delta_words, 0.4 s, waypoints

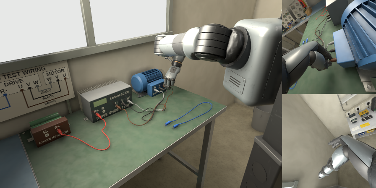R 688 -2 1024, -62 39 68, 78 31 54, 96, tips 17 -13 122, 29 106 123, 6 107 125, -18 107 121. L 160 514 1092, -3 99 14, 51 -11 85, 0, tips 14 -43 122, 24 -58 126, 6 -53 124, -13 -42 57. Base. Camera 566, -2 46 89, 100 3 0

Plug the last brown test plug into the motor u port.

R right 1 down 1 tipaway 0 L left 6 away 14 tipnear 3 tipleft 5t507473485i498523490m500517491r500499499 B500500500
